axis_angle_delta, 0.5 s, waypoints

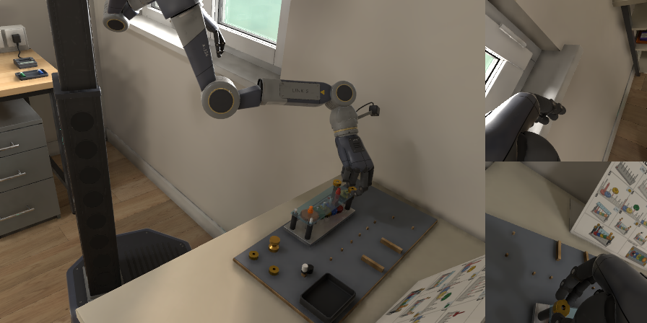R 489 -503 91, 0 0 -100, -2 -100 0, 15, tips 16 32 124, 23 62 125, 6 62 125, -10 40 63, -21 40 57. L 315 178 253, -17 6 -98, -92 34 18, 96, tips 15 12 123, 21 -106 124, 4 -106 125, -13 -107 122, -28 -104 102. Base. Camera -162 -1142 671, 39 76 -53, 91 -41 8

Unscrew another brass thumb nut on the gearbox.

right position: 0.0 -0.2 0.0; rotation: 0.00 -0.01 1.00 43.0; gripper: 0.0; thumb: 0.0 0.1 -0.1; index: 0.0 -0.1 0.0; middle: 0.0 -0.1 0.0; ring: 0.0 0.0 -0.1; little: 0.0 0.0 0.0
left position: -0.1 0.0 0.0; rotation: 0.46 -0.88 0.12 0.1
base: 0.0 0.0 0.0
